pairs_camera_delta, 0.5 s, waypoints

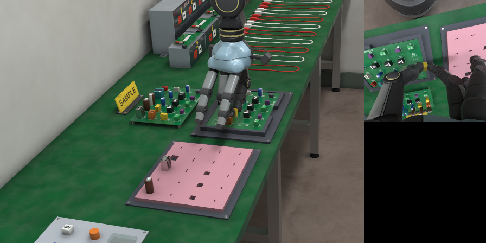R 130 -39 1527, 6 91 42, -57 37 -73, 7, tips 0 -16 176, 30 111 168, 0 14 178, -30 110 168. Camera 736, -9 -89 -45

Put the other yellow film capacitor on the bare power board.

position x=+23 y=+14 z=+35 rotation rx=-1.3 ry=-12.3 rz=-6.1 grip=-7 thumb thumb_x=+0 thumb_y=+5 thumb_z=-2 index index_x=+0 index_y=+1 index_z=+0 middle middle_x=+0 middle_y=-7 middle_z=-3 ring ring_x=+0 ring_y=+1 ring_z=+0
